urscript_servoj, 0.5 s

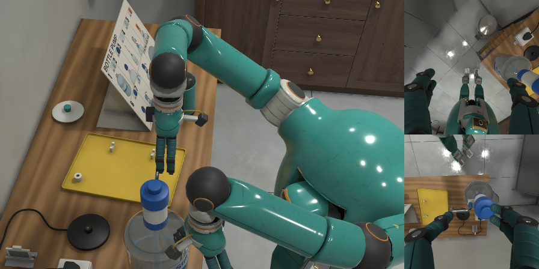R joints 129 73 -82 93 124 -107 3, 402 -225 462, 2 2 -100, 66 75 2, 66, tips 0 -42 146, 12 42 147, -12 41 146. L joints 124 31 -74 50 -69 111 -39, 506 32 443, 0 0 -100, 0 -100 0, 126, tips 0 75 145, 12 -74 147, -12 -74 147. Torso joints 483. Base. Camera 872 440 1364, -45 -53 -72, -79 62 4
servoj([2.2561, 1.2728, -1.4384, 1.6199, 2.1649, -1.8732, 0.0598]) # right
rq_move(121) # right
set_thumb([0.000, -0.042, 0.146]) # right
set_index([0.012, 0.042, 0.147]) # right
set_middle([-0.012, 0.041, 0.146]) # right
servoj([2.1715, 0.5471, -1.2893, 0.8795, -1.2128, 1.9307, -0.6867]) # left
rq_move(0) # left
set_thumb([0.000, 0.075, 0.145]) # left
set_index([0.012, -0.074, 0.147]) # left
set_middle([-0.012, -0.074, 0.147]) # left
set_torso([0.483])
set_base([0.000, 0.000, 0.0000])

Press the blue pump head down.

servoj([2.3040, 1.3417, -1.4286, 1.7380, 2.2379, -1.8939, 0.1371]) # right
set_index([0.012, 0.042, 0.146]) # right
servoj([2.1704, 0.5465, -1.2897, 0.8788, -1.2131, 1.9301, -0.6875]) # left
set_base([0.000, 0.000, -0.0001])
